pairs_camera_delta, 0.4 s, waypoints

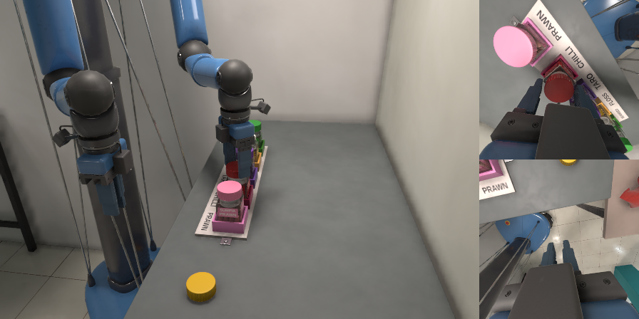R -242 88 721, 3 89 46, -16 45 -88, 17. L -6 17 921, 2 89 45, -47 -39 79, 64. Base. Camera 541, -2 -89 -45

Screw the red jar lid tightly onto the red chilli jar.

R: position x=+0 y=+0 z=+0 | L: position x=+0 y=+0 z=+1 rotation rx=-1.2 ry=-43.0 rz=-21.8 | base forward=+0 left=+0 turn_left=+0.0
